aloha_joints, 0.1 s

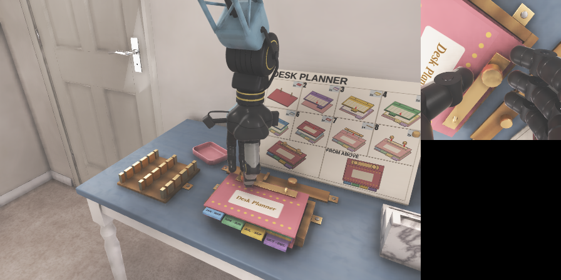R joints 35 58 26 88 -33 42 -38, 769 -238 83, 0 0 -100, 74 67 0, 39, tips 0 -32 175, 30 29 178, 0 30 178, -30 29 178. Torso joints 562. Base. Camera 293 -522 450, 68 57 -46, 63 -77 -2
[0.618, 1.005, 0.446, 1.533, -0.575, 0.737, -0.658, 0.25, 0.000, -0.032, 0.175, 0.030, 0.029, 0.178, 0.000, 0.030, 0.178, -0.030, 0.029, 0.178, 0.562, 0.000, 0.000, 0.000]

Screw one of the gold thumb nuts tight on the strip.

[0.675, 1.032, 0.537, 1.530, -0.682, 0.772, -1.034, 0.25, 0.000, -0.033, 0.175, 0.030, 0.029, 0.177, 0.000, 0.030, 0.178, -0.030, 0.029, 0.178, 0.562, 0.000, 0.000, 0.000]
